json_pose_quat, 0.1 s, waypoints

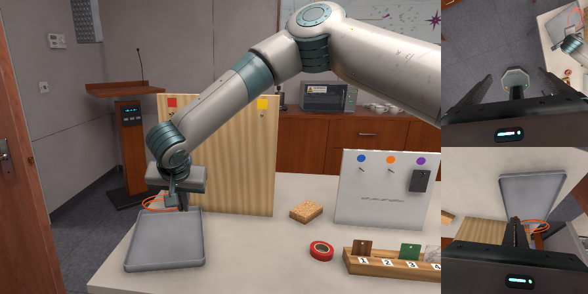R 689 -475 149, 20 -52 -83, 96 26 7, 4. L 597 -69 546, 0 0 -100, 0 -100 0, 128. Camera 381 88 521, 32 -89 -32, -94 -34 -1
{"right": {"position": [0.689, -0.475, 0.149], "rotation": [0.249, 0.590, 0.753, -0.151], "gripper": 0.004}, "left": {"position": [0.597, -0.069, 0.546], "rotation": [0.001, -1.000, 0.000, 0.001], "gripper": 0.128}}

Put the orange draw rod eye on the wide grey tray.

{"right": {"position": [0.690, -0.477, 0.144], "rotation": [0.246, 0.551, 0.779, -0.170], "gripper": 0.000}, "left": {"rotation": [0.000, -1.000, 0.000, 0.000]}}
